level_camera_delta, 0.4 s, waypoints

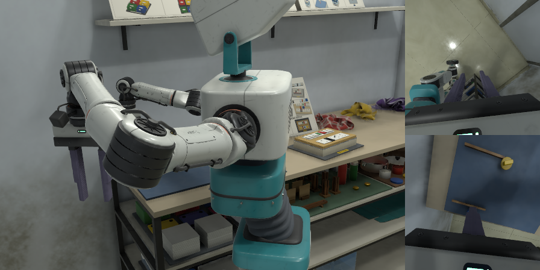R -314 541 1548, 1 100 -1, 58 -1 -81, 0. L -248 379 778, 0 100 0, -99 0 13, 44. Base. Camera 634, -1 31 95, 100 4 0

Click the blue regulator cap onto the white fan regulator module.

R451514476501500501500 L500500500500500500500 B500500500
